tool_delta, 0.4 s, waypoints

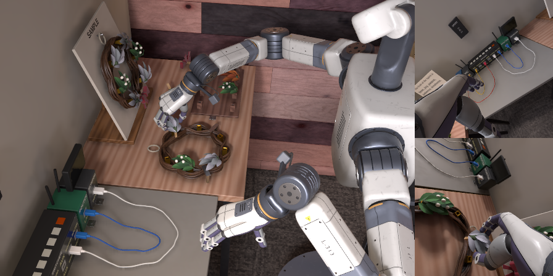R -104 1037 1252, -11 97 21, -86 2 -51, 43, tips 15 17 124, 24 76 125, 6 75 125, -10 42 56, -22 42 51. L 67 856 648, 0 100 0, 99 0 -12, 96, tips 15 12 123, 21 -106 124, 4 -106 125, -13 -107 122, -28 -104 102. Base. Camera 1141, 1 66 75, 100 -1 0

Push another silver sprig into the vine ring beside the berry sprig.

R554554498505497522485t501511498i500494499m500495499r500501500l501499501 L500500500500500500500 B500500500
